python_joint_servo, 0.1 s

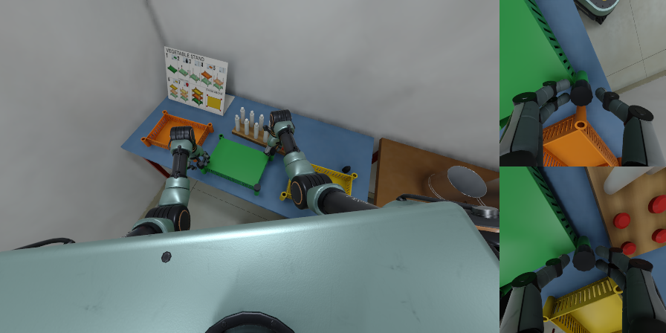R joints 28 -7 59 -6 -88 58, 562 -175 91, 0 0 -100, 58 -81 0, 38, tips 0 -28 145, 12 27 146, -12 27 147. L joints 19 -5 73 -5 -92 -58, 522 200 91, -1 0 -100, -51 86 1, 37, tips 0 28 145, 12 -27 146, -12 -27 146. Torso joints 826. Base. Camera 117 -7 827, 45 -5 -89, -11 -99 0
right.servo_j([0.492, -0.123, 1.035, -0.107, -1.529, 1.009])
right.gripper.move(0.038)
right.move_thumb(0.000, -0.028, 0.145)
right.move_index(0.012, 0.027, 0.146)
right.move_middle(-0.012, 0.027, 0.147)
left.servo_j([0.338, -0.087, 1.270, -0.086, -1.612, -1.010])
left.gripper.move(0.037)
left.move_thumb(0.000, 0.028, 0.145)
left.move_index(0.012, -0.027, 0.146)
left.move_middle(-0.012, -0.027, 0.146)
torso.move(0.826)
base.move(0.000, 0.000, 0.000)

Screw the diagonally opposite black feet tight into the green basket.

right.servo_j([0.493, -0.121, 1.032, -0.107, -1.529, 0.531])
left.servo_j([0.339, -0.088, 1.268, -0.083, -1.613, -0.527])
